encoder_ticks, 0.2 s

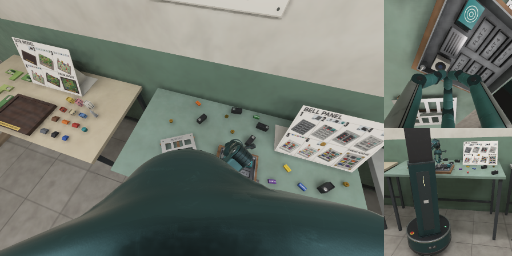R joints 55 -7 123 19 -83 153, 277 -223 929, -3 3 -100, -91 41 4, 3, tips 0 -13 153, 7 4 152, -7 4 152. Torso joints 788. Base. Head -7 62. Camera 94 -8 1664, 47 -5 -88, -12 -99 0
2674,1971,3446,2260,1101,3790,3,0,-13,153,7,4,152,-7,4,152,788,0,0,2048,1972,2754

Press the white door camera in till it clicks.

2674,1971,3446,2260,1101,3790,0,0,-7,151,5,3,151,-6,3,151,788,0,0,2048,1972,2754
